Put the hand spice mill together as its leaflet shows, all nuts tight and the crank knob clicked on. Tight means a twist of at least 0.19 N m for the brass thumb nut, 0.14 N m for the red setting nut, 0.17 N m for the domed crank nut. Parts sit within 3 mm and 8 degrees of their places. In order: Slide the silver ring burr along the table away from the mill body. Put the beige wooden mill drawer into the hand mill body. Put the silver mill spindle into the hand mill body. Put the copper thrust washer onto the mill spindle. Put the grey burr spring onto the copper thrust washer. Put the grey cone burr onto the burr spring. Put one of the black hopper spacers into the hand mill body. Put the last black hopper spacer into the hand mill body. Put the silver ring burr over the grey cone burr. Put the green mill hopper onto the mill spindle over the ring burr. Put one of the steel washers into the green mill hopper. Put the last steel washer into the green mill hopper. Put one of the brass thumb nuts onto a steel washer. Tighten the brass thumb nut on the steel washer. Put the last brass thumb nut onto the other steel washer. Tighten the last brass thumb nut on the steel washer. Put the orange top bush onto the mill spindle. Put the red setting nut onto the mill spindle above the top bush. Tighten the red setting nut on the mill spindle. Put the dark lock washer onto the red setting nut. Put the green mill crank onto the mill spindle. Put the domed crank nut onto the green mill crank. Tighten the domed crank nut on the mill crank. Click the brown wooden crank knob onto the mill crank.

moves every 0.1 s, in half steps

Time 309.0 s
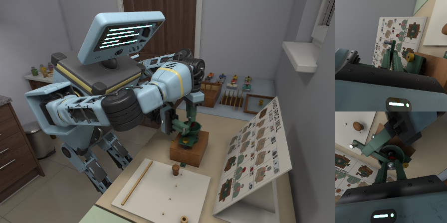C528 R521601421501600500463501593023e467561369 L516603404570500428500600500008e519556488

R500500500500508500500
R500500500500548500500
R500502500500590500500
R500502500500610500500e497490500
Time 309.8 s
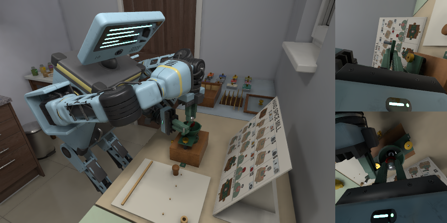C528 R521601421501600500579500562023e466557369 L516603404569500428500600500008e519556488

R501502498500616500500e494484501
R500502500500616500500
R498502499500614500500
R498502499500614500500e496484502
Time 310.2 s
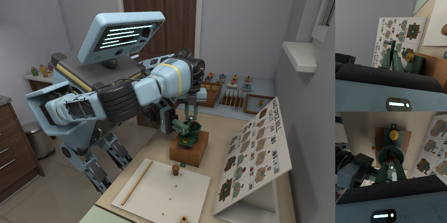C528 R521601421501600500598499482023e465555369 L515603404569500428500600500008e519556488

R498502499500614500500
R498502499500616500500e495480503
R498502499502614501500
R498502499502614501500e495478506
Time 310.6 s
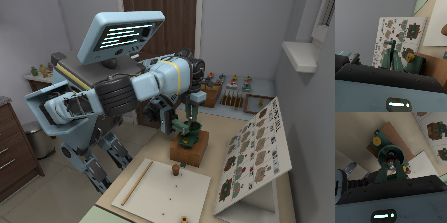C528 R521601421502600500552499414023e464551370 L515603404570500428500600500008e519556488

R498502499500614503500
R498502499500616503500
R497502500502614501500e494478508
R497502500500614500500
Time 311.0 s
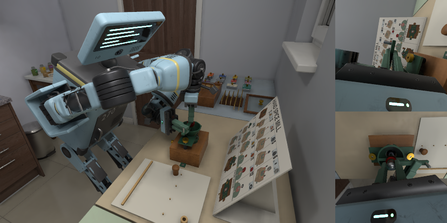C528 R521601420501600500470500405023e463546371 L515603404570500428500600500008e519556488

R497502500500614500500
R499502502502616501500e494476511
R499502502502614501500
R499502502500614500500
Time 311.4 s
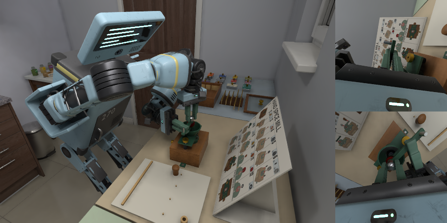C528 R521601420501600500409501460023e461541373 L515603404570500428500600500008e519556488

R499502502500614500500e493476515
R500502500500614500500
R500502500500608500510e491472518
R500502500500568500500
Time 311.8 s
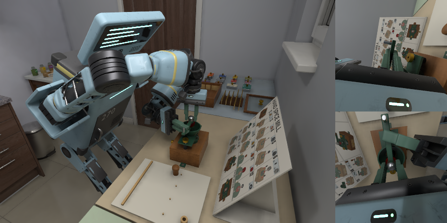C528 R521601421500600500407501536032e459536377 L516603404570500428500600500008e519556488

R500500500500524500500
R500500500
hold
hold
R500498500500452500500 L510500498500486500500
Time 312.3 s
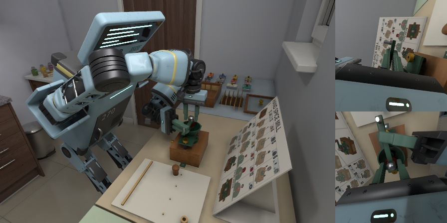C528 R521601421500600500408501540033e459535377 L516603404570500428500600500008e519556488

R500496500500406500500e507522485 L518500497500470500500
R500498500500386500500 L522500495500464500500
R500500500500386500500e507522488 L518500497500468500500
R500500500500386500500 L510500500500480500500
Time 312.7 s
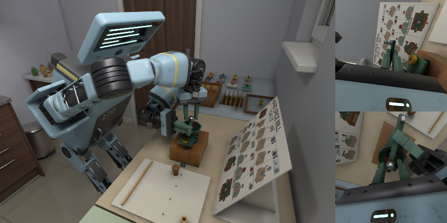C528 R521601421501600500406501466033e461540374 L520603403584500446500600500008e517561481

R500500500500386500500
R500500500500386500500e508522491 L492500501500514500500
R500500500499386502500 L483500502500528500500e512474530
R500500503500386500500 L481500505500534500500e512472536
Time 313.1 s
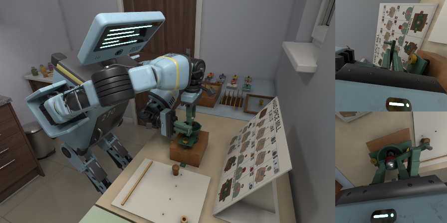C528 R521601420500600500463500407033e462545372 L518603403580500440500600500008e517559483

R500500503500384500500 L481500505500534500500e514476540
R500500500498386499500 L487500503500522500500
R500500500498386499500e507520495 L494500501
R498500499500384500500
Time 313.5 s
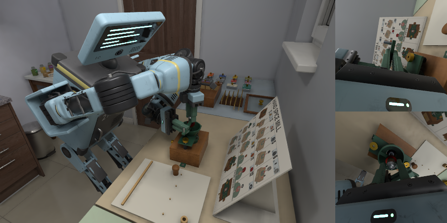C528 R521601421501600500544499410033e464550370 L516603404570500428500600500008e519556488

R500500500500384500500e505516497
R500502500499384502500
R500500500497386500500e507516501
R500502500500386500500
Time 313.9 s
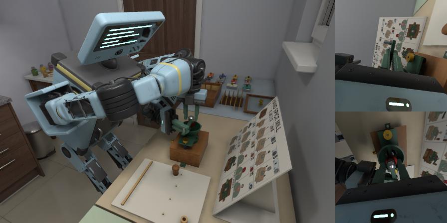C528 R521601421500600500597499475033e465554369 L516603404570500428500600500008e519556488

R500500500500386500500e501512496
R500500500500386500500
R500498500500384500500
R500500500500384500500e504510501
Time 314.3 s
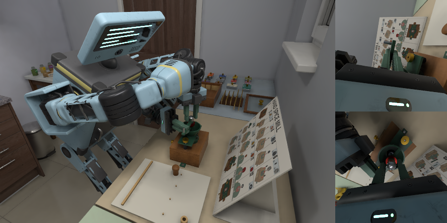C528 R521601421500600500583500556033e466557369 L516603404570500428500600500008e519556488

R500500500498386499500
R500500500498386499500
R500500500500384500500e504510501
R500500500500386500500
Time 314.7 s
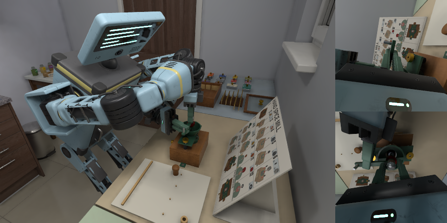C528 R521601421501600500513500599033e466560369 L516603404570500428500600500008e519556488

R500500500500394500479
R500502500500432500500
R502500501500474500500
hold
